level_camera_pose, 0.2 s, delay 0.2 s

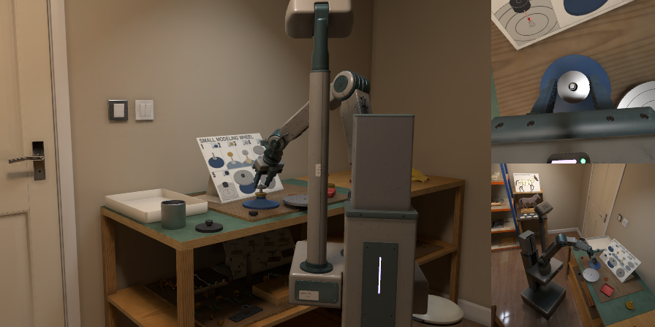R 62 320 1806, -28 83 48, 87 0 50, 47. Base. Camera 419, 0 13 99, 100 0 0
R515580701472583548587500550047 B500500500

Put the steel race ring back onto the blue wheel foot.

R515585701472583548587500550037
